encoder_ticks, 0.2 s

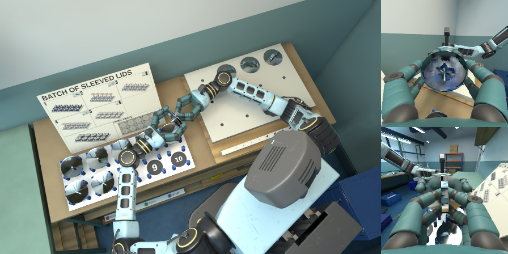R joints 21 31 -29 96 123 -62 10, 460 -19 1030, 1 100 0, 100 -1 0, 0, tips 18 -4 129, 19 6 130, -19 5 130, -19 -5 129. L joints 31 42 -48 98 140 -46 1, 459 1 1030, 6 -100 2, -100 -6 1, 76, tips 19 46 131, 19 -47 131, -19 -47 131, -19 46 131. Torso joints 732. Base. Camera 102 237 2057, 27 -24 -93, -66 -75 0
2287,2404,1719,3139,3442,1345,2163,0,18,-4,129,19,6,130,-19,5,130,-19,-5,129,2402,2522,1498,3168,3645,1522,2057,76,19,46,131,19,-47,131,-19,-47,131,-19,46,131,732,0,0,2048

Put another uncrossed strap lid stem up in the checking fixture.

2287,2405,1720,3139,3443,1344,2163,3,18,-14,131,19,14,131,-19,13,131,-19,-14,131,2401,2522,1498,3168,3645,1521,2057,61,19,36,131,19,-33,131,-19,-32,131,-19,32,131,732,0,0,2048
